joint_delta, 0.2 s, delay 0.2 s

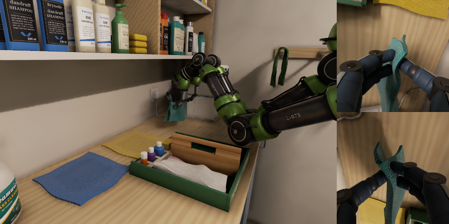R joints 8 40 106 12 -93 171, 693 -281 158, 24 3 -97, -96 -12 -25, 3, tips 0 -14 144, 12 4 146, -12 10 144. L joints -35 51 83 -28 -86 -156, 691 -114 158, 24 0 -97, 97 0 24, 2, tips 0 14 145, 12 -4 146, -12 -5 145. Torso joints 495. Base. Camera 300 739 386, 43 -86 -27, -89 -45 2

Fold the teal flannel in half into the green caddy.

R500483500500516496497t500511495i500490496m500497498 L500486501499512507498t500488495i500509496m500506497 T514
